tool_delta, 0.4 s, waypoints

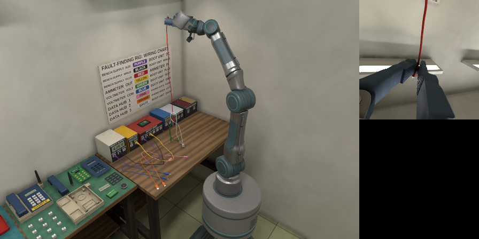R -67 228 1394, -89 -9 44, -42 -16 -89, 8. Base. Camera 1087, -1 51 86, 100 1 0

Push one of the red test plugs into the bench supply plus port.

R465363481530483492499 B500500500
